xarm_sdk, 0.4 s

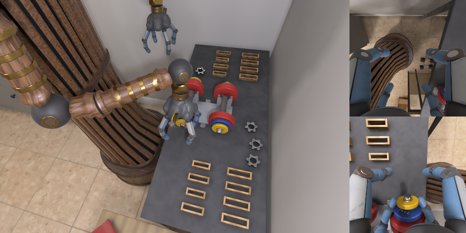R 439 -173 893, 0 -26 -97, -70 69 -18, 106, tips 0 -66 179, 65 0 179, -3 60 178, -61 4 178. L 212 308 930, 0 -14 -99, 71 70 -10, 136, tips 0 78 179, 77 0 179, 0 -78 179, -77 0 179. Base. Camera 583 -547 1621, -21 50 -84, 96 26 -9
right.set_servo_cartesian([439.0, -172.6, 892.8, -169.3, -10.5, -136.3])
right.set_gripper_position(462)
right.move_thumb(0.0, -65.9, 178.9)
right.move_index(65.0, 0.4, 178.6)
right.move_middle(-2.8, 59.9, 178.1)
right.move_ring(-60.8, 3.7, 178.0)
left.set_servo_cartesian([211.6, 307.8, 929.7, -174.3, 5.7, 135.3])
left.set_gripper_position(590)
left.move_thumb(0.0, 77.5, 179.3)
left.move_index(76.9, 0.3, 179.0)
left.move_middle(0.2, -77.7, 178.6)
left.move_ring(-77.5, -0.2, 178.8)
base.move(0.0, 0.0, 0.0)

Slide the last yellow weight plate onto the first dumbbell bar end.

right.set_servo_cartesian([438.8, -172.6, 893.3, -169.4, -10.3, -136.3])
right.set_gripper_position(525)
right.move_thumb(0.0, -77.4, 178.9)
right.move_index(77.7, 0.4, 178.6)
right.move_middle(-23.0, 63.7, 175.3)
right.move_ring(-64.6, 20.9, 175.1)
left.set_servo_cartesian([211.5, 307.3, 929.9, -174.4, 5.6, 135.3])
left.set_gripper_position(589)
left.move_thumb(0.0, 77.6, 179.3)
left.move_index(77.2, 0.3, 179.0)
left.move_middle(0.3, -77.3, 178.6)
left.move_ring(-78.0, 0.0, 178.8)
base.move(0.0, -0.1, 0.0)
